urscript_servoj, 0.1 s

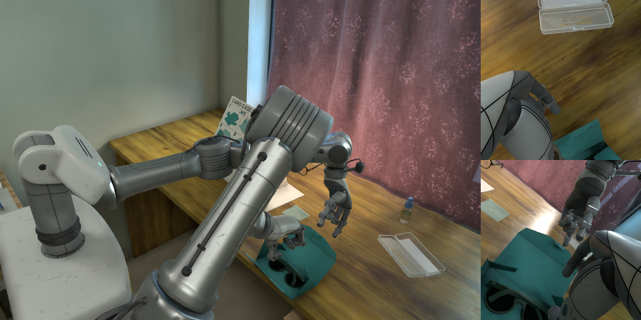R joints 136 27 -126 118 -114 56 -52, 556 -42 857, 20 -10 -97, 98 -7 21, 28, tips 15 20 122, 16 81 123, 7 47 80, -11 44 71. L joints 90 16 -60 48 97 -95 56, 702 -54 869, -71 -23 -66, -69 7 72, 46, tips 12 -8 133, 16 -94 134, 7 -47 80, -11 -43 71. Torso joints 539. Base. Camera 12 -553 1565, 51 69 -51, 81 -59 2
servoj([2.3701, 0.4778, -2.1992, 2.0509, -1.9952, 0.9735, -0.9020]) # right
rq_move(186) # right
set_thumb([0.015, 0.020, 0.122]) # right
set_index([0.016, 0.081, 0.123]) # right
set_middle([0.007, 0.047, 0.080]) # right
set_ring([-0.011, 0.044, 0.071]) # right
servoj([1.5672, 0.2879, -1.0532, 0.8363, 1.6861, -1.6506, 0.9708]) # left
rq_move(141) # left
set_thumb([0.012, -0.008, 0.133]) # left
set_index([0.016, -0.094, 0.134]) # left
set_middle([0.007, -0.047, 0.080]) # left
set_ring([-0.011, -0.043, 0.071]) # left
set_torso([0.539])
set_base([0.000, 0.000, 0.0000])

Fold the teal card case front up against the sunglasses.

servoj([2.3768, 0.4472, -2.1762, 2.1419, -2.0958, 1.1069, -0.6939]) # right
rq_move(177) # right
set_thumb([0.014, 0.017, 0.123]) # right
set_index([0.017, 0.083, 0.124]) # right
set_middle([0.007, 0.047, 0.079]) # right
set_ring([-0.011, 0.044, 0.070]) # right
servoj([1.5671, 0.2884, -1.0532, 0.8379, 1.6859, -1.6502, 0.9717]) # left
rq_move(142) # left
set_thumb([0.011, -0.009, 0.133]) # left
set_index([0.016, -0.093, 0.134]) # left
set_ring([-0.011, -0.044, 0.072]) # left
set_base([0.000, 0.000, 0.0004])
